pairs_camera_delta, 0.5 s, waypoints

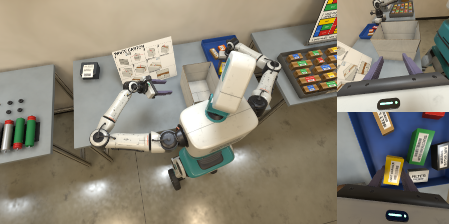R 421 -339 1509, -1 42 91, 99 11 -4, 54. L -8 -150 1181, 73 -8 68, 44 81 -38, 70. Base. Camera 1264, 1 -42 -91

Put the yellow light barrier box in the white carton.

R: position x=+19 y=-1 z=-128 rotation rx=+3.6 ry=-17.4 rz=-34.3 grip=-10 | L: position x=+0 y=+0 z=+0 | base forward=+0 left=+0 turn_left=+0.0
